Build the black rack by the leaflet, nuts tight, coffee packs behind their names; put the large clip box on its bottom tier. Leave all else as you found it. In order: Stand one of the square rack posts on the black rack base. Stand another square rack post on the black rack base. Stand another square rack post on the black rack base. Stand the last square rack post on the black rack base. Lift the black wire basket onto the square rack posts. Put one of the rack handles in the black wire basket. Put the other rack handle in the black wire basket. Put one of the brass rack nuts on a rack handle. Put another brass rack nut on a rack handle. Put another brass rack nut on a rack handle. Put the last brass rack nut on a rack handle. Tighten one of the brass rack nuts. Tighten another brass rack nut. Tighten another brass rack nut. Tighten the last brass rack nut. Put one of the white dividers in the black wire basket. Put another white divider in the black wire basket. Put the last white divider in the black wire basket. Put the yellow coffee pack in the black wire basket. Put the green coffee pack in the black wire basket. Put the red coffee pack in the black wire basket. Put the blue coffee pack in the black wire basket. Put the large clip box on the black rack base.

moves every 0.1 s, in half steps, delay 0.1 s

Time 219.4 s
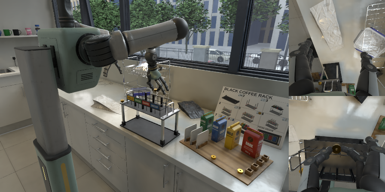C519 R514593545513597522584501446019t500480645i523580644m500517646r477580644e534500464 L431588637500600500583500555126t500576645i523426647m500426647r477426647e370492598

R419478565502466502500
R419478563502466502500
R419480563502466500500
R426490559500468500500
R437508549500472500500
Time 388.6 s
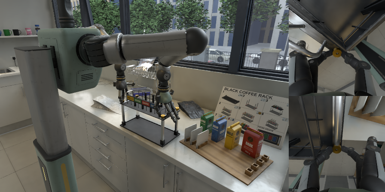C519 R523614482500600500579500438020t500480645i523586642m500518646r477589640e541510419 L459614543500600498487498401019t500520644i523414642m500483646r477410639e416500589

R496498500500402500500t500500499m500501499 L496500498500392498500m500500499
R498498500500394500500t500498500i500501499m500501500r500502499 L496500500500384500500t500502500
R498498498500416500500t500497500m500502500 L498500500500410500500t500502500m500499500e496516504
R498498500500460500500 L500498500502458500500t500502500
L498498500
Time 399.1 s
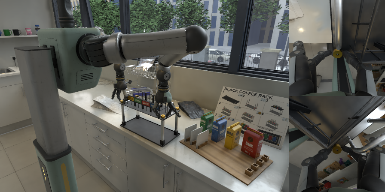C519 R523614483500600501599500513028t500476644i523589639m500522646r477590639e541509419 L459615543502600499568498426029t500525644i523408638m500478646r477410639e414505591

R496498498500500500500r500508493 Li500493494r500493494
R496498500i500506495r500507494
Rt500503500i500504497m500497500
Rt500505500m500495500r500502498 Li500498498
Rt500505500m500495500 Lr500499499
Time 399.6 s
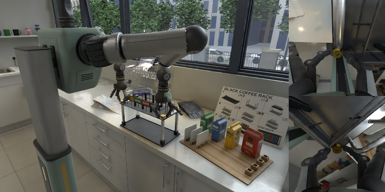C519 R523614482500600501599500515031t500475645i523602630m500523647r477601630e541509419 L459614543502600499568498427032t500525644i523399630m500476647r477398630e414505591

Rt500505500m500500499
Rt500502500m500496499
Rt500508497i500498502m500485495r500497503
Rt500515493i500495504m500473489r500495504
Rt500521490i500492506m500465483r500494505
Ri500493506m500466483r500494505
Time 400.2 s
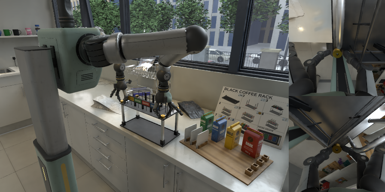C519 R523614482500600500599500514022t500481644i523601631m500520647r477600631e541509419 L459614543502600499568498427032t500526644i523398629m500476647r477398629e414505591

Rt500520491i500494505m500468483r500494505
Ri500493505r500493505
Rr500493505
R495496509502508500500r500493504 L496500500
R495496509502526500500i500495503r500493504
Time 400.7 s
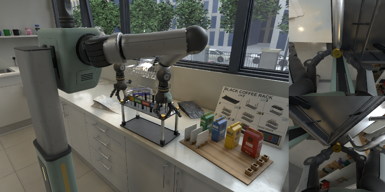C519 R523614481500600500599500514016t500483643i523590639m500517646r477591638e541509419 L459614543502600499568498427032t500526644i523398629m500476647r477398629e414505591

R497496508502536502500i500494503r500493504
R497496508502540502500r500493504
R497494508502532500500i500496502r500494503
Ri500495502
Rt500510496i500498501m500484493r500499500
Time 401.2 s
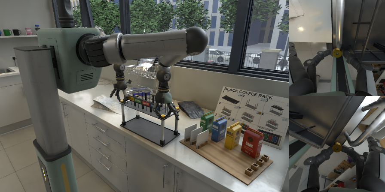C519 R522614481500600500599500486015t500483643i523583643m500516645r477581644e541510419 L459615543502600499568498427032t500526644i523398629m500476647r477398629e414505591

Rt500501500i500501499m500499500r500503499
Rt500499500m500501500
R499496508r500503499
Rt500500499m500499499
Rt500500499i500501500m500500499
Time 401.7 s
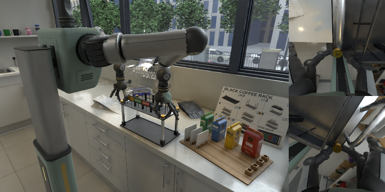C519 R522614482500600501599500485021t500481644i523583642m500519646r477583643e541510419 L459615543502600499568498427032t500526644i523398629m500476647r477398629e414505591

R498498500500490500500t500497499m500502499e501490506
R498498498500474500500e499492510
R496498498500464500500t500497500m500502500
R496498498500462500500t500499500m500501500
R498498500500470500500t500499501i500506496m500501501r500506496
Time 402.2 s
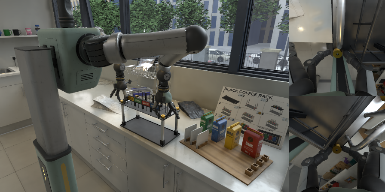C519 R523614482499600501600501501025t500478643i523584642m500521645r477583643e541509419 L459615543502600499568498427032t500526644i523398629m500476647r477398629e414505591

hold
Rt500499501i500509495m500501501r500509494
R496498500500500498500t500499501i500509494m500501501r500510493
hold
R498498498500500500500m500502500
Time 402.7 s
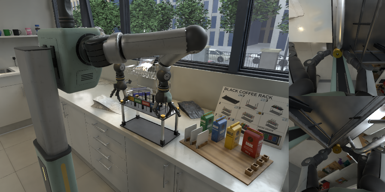C519 R523614482500600501599500515028t500477644i523594636m500522646r477591638e541508420 L459615543502600499568498427032t500526644i523398629m500476647r477398629e414505591

Ri500503497
Ri500506495
Rt500503500i500510491m500497500r500507495
R496498500t500504500
Rm500496500
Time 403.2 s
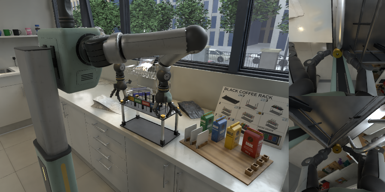C519 R523614482500600501599500515029t500476645i523594636m500523646r477597633e541508419 L459615543502600499568498427032t500526644i523398629m500476647r477398629e414505591

Rt500504500m500501500
Rt500501500m500497499
Rt500508497i500503497m500486495r500497502
Rt500515494i500500499m500474490r500494505
Rt500521490i500497502m500467484r500494505
Rt500514494i500495504m500477490r500494505
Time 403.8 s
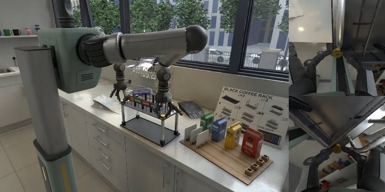C519 R523614482500600501599500515021t500481644i523597634m500519645r477601631e541508419 L459615543502600499568498427032t500526644i523398629m500476647r477398629e414505591

Rt500512496i500496503m500482494r500494505
Rt500514495m500479492r500493505
Rt500513495i500498501m500481492r500493504
R496498502500510500500t500509497m500485495r500494504
R496498500500526500500t500512496m500481493r500493504
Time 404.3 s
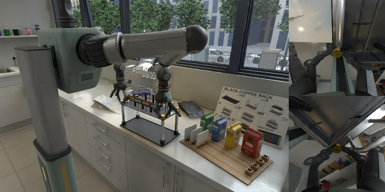C519 R523614482500600501599500515019t500482644i523590640m500518646r477590639e541508419 L459615543502600499568498427032t500526644i523398629m500476647r477398629e414505591

R498498500500536500500t500514495i500497502m500478491r500493504
R498498500500540500500t500516493i500496502m500475488r500495503
R498498502500532500500t500519492m500472487r500496502
R498498502500516500500t500521491m500470485r500497501
Rt500511496i500501500m500484494r500499500
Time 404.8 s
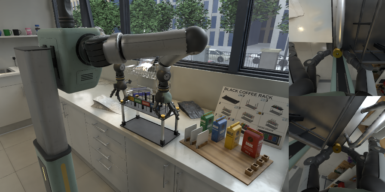C519 R523614482500600500599500486018t500482644i523585642m500517645r477582643e541509419 L459615543502600499568498427032t500526644i523398629m500476647r477398629e414505591

Rt500499500i500502499m500500501r500502499
Rm500501500
R496498502500498498500t500499500m500501500
R496498500t500499500
Rm500501500
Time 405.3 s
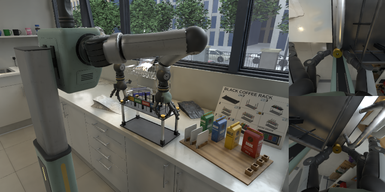C519 R523614483500600500599500485022t500480644i523586642m500519646r477583643e541509419 L459615543502600499568498427032t500526644i523398629m500476647r477398629e414505591

R498498498500490500500t500496500m500503500
R498498498500474500500
R498498500500464500500t500498500e500492504
R496498500500462500500t500498500i500508495r500509494
R496498500500470500500t500498500i500512492m500501500r500513492
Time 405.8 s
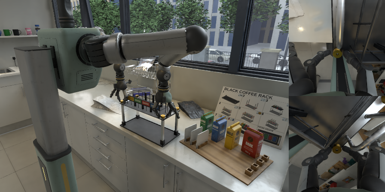C519 R523614482500600500600500501028t500477644i523586641m500522646r477583643e541509419 L459615543502600499568498427032t500526644i523398629m500476647r477398629e414505591

R498498498500486500500m500501500r500513491
R498498498i500509493r500512491
Ri500505496m500501500r500505495
Ri500504496r500503497
R496488500i500503497r500503498 L498486500
